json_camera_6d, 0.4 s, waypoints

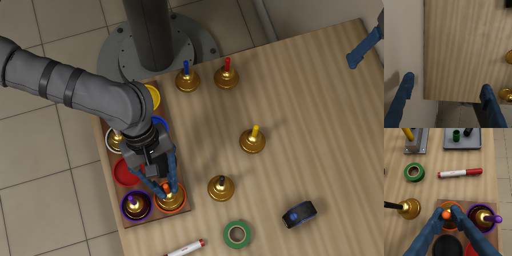R -56 132 1117, 26 70 67, -88 46 -13, 11. L 395 -152 1050, 3 32 95, -98 19 -3, 124. Camera 1199, -3 -32 -95
{"right": {"position": [-0.056, 0.132, 1.117], "rotation": [0.395, 0.556, -0.732, -0.881, 0.455, -0.130], "gripper": 0.011}, "left": {"position": [0.395, -0.152, 1.050], "rotation": [0.193, 0.926, -0.324, -0.981, 0.194, -0.031], "gripper": 0.124}}

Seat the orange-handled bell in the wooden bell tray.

{"right": {"position": [-0.056, 0.134, 1.123], "rotation": [0.395, 0.555, -0.732, -0.881, 0.455, -0.131], "gripper": 0.001}, "left": {"position": [0.395, -0.152, 1.050], "rotation": [0.193, 0.926, -0.324, -0.981, 0.194, -0.031], "gripper": 0.124}}
